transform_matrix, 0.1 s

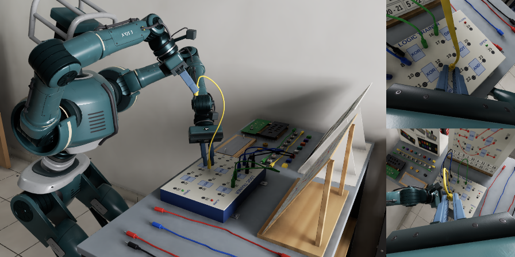R 446 -31 340, 52 24 -82, 43 -90 0, 11. L 484 16 81, 28 -57 -77, -90 -43 -2, 11. Base. Camera 742 -1000 600, -27 89 -36, 96 30 0
right matrix: 0.739 0.426 0.522 0.446 0.349 -0.905 0.243 -0.031 0.576 0.002 -0.818 0.340; gripper: 0.011
left matrix: 0.318 -0.904 0.284 0.484 -0.699 -0.426 -0.574 0.016 0.640 -0.016 -0.768 0.081; gripper: 0.011
base: 0.000 0.000 0.000

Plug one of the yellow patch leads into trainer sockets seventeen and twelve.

right matrix: 0.726 0.426 0.540 0.465 0.341 -0.905 0.255 -0.037 0.597 -0.001 -0.803 0.303; gripper: 0.000
left matrix: 0.316 -0.904 0.288 0.489 -0.694 -0.427 -0.580 0.017 0.647 -0.016 -0.762 0.090; gripper: 0.000
